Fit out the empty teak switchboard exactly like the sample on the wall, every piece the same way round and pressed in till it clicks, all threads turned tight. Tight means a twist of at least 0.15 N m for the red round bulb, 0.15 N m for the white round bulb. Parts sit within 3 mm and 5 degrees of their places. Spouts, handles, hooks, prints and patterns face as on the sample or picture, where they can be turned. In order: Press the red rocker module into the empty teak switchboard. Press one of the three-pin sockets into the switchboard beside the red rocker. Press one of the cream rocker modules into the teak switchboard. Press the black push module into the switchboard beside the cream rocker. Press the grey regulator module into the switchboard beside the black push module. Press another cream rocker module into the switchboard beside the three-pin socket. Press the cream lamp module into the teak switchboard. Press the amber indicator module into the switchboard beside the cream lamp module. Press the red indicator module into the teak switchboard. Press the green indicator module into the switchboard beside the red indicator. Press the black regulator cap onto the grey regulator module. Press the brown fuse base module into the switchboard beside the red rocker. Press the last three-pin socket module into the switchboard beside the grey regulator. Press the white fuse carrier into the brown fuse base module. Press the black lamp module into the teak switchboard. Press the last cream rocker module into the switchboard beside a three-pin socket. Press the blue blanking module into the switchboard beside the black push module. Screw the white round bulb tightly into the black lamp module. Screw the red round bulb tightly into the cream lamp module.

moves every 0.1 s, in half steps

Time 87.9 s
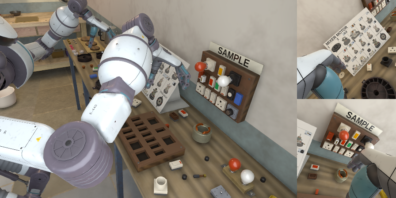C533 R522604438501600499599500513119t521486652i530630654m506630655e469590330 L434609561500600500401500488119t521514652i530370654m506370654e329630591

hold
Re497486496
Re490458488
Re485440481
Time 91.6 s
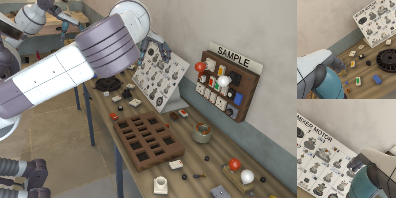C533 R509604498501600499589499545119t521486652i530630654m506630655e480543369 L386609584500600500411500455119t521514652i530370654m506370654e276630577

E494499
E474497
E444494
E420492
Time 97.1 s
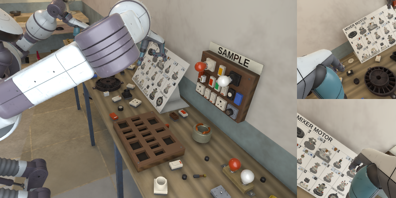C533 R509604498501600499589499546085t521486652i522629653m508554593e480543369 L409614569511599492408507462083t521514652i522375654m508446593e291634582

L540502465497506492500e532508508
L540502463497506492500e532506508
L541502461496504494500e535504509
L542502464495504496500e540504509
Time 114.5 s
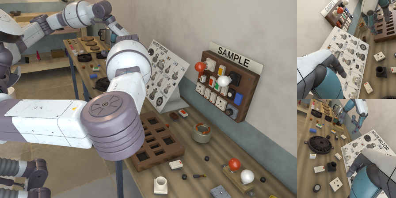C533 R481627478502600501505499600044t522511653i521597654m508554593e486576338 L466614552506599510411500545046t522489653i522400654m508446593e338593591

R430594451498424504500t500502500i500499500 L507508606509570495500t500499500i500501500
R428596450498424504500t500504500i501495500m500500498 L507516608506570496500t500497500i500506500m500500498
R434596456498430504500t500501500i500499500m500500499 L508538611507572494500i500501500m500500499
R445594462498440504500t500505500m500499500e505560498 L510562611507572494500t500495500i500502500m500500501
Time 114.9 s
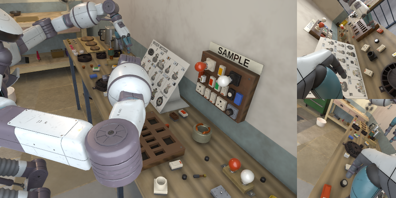C533 R469644469502600500461500592039t522515653i522594654m508555592e487591333 L467617571514598510438501578041t522486653i522403655m508446592e341598591

R458578471498454504500t500502500i499500500m500500501e504546500 L510584616507574494500t500495500m500500501
R475552482499472502500t500507500i501494500m500500498e503528499 L509594618507576494500t500497500i500504500
R486528492499486502500t500502500i500501500m500501500 L509598613505576494500t499500500i500501500
R496510498t500502500m500500501 L509590607505570494500t500499500
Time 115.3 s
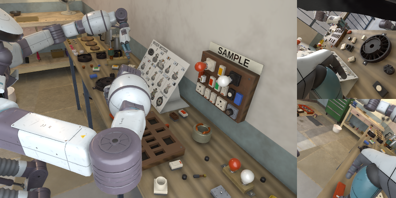C533 R463655465501600500441500580032t522520653i522592654m508554591e487597334 L469635595524597502486502599036t522482653i522405655m508446593e354605589

L509586598504564495500
L508582585504556495500
L508578571503548497500t500499500
L506562551504534500500
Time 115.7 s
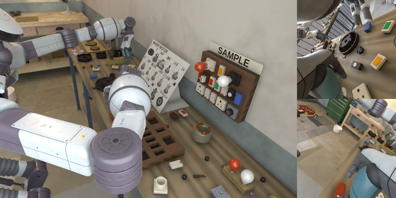C533 R463656465500600500440500580034t522520653i522596654m508554593e487598334 L471653614529595489529502596036t522481653i522404655m508446593e377608581

L505540528505520502500
R498500499 L501518512505510502500
hold
R498500499
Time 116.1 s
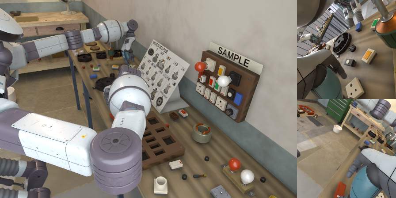C533 R462656465500600500440500580034t522520653i522596654m508554593e487598334 L471657616528595489535501594035t521481653i522404655m508446593e386608577

hold
hold
hold
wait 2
L503500499
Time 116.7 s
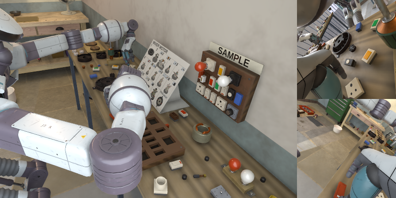C533 R463656465500600500440500580034t522520653i522596654m508554593e487598334 L472657616528595489535500594035t521481653i522404655m508446593e386608577

hold
hold
hold
R502506501
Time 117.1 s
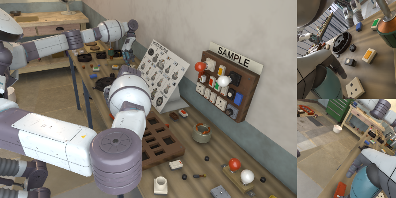C533 R463656465500600500440500580034t522520653i522596654m508554593e487598334 L472657616528595489535500594035t521481653i522404655m508446593e386608577

R504512502
R504522502500498500500
R502528501
R500532500
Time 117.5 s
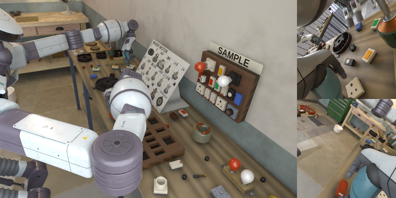C533 R463661465500600500439500580034t522520653i522596654m508554593e488600334 L472657616528595489535500594035t521481653i522404655m508446593e386608577

R500530500t500501500i500499500
R500524500t500505500i500495500
R500518500e500502500
hold
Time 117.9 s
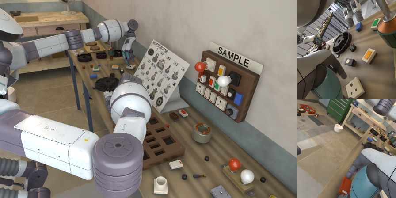C533 R463665465500600500440500580028t522524653i522592654m508554593e488602334 L472657616528595489535500594035t521481653i522404655m508446593e386608577

Rt499503500i500496500
Rt499503500i500496500
Rt500503500
R500498500t500502500i500498500
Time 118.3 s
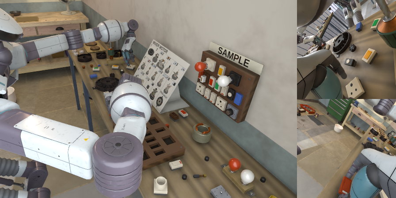C533 R463665465500600500439500580026t521525653i522590655m508554593e488602334 L472657616528595489535500594035t521481653i522404655m508446593e386608577

R500490500t501507499i501493499m500500497
R500478500t502512498i502488498m500499496
R503450499500506500500t502513497i502487497
R508428497500514500500t501515497i502486497m500500496e493462486
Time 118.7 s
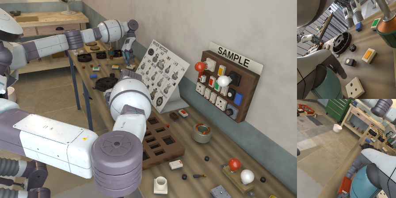C533 R464658465500600500442500581024t522527653i522589654m509553589e487600334 L472657616528595489535500594035t521481653i522404655m508446593e386608577

R518424493500530500500m500500496
R527440488500548500500m500500496
R538466484500568500500m500500496
R545488483499580502500e473472448 L500500500
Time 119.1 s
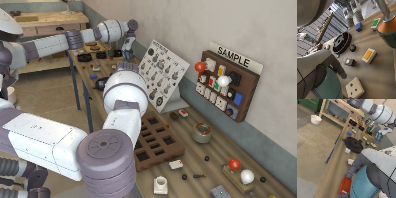C533 R470648462500600500476500597024t521527653i522589654m509554584e484592326 L472657616528595489535500594035t521481653i522404655m508446593e386608577

R548498482500584500500m500500496e476474455
R548500482500584500500e481482465
R547500479501586498500m500500497e486490478
R548500480499586497500e495490491
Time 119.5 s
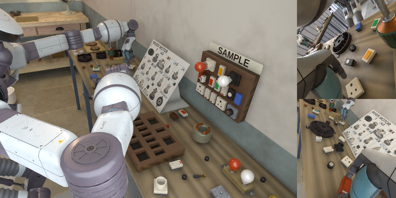C533 R478648459499600500528500596024t521527653i522589654m509554581e479589319 L472657616528595489535500594035t521481653i522404655m508446593e386608577

R548502480499586497500m500501498e504494511
R548502482498586499500e512492523
R544502485498578499500e516488533
R536504488496564498500t502514498m500501499e518486539
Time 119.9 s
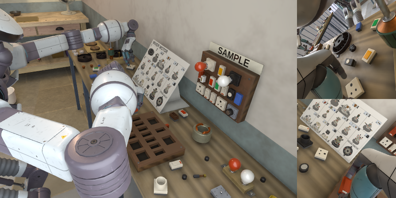C533 R489648455499600501580501560024t521527653i522589654m509555579e481587322 L472657616528595489535500594035t521481653i522404655m508446593e386608577

R526508492497544497500
R513516495497526497500
R506524496498512499500
R503528499
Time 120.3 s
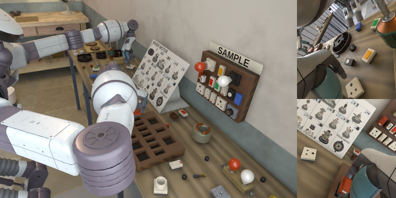C533 R492651454499600501589500545025t522527653i522588654m509556578e483587326 L472657616528595489535500594035t521481653i522404655m508446593e386608577

R500520500498500499500
hold
hold
hold
R503502499
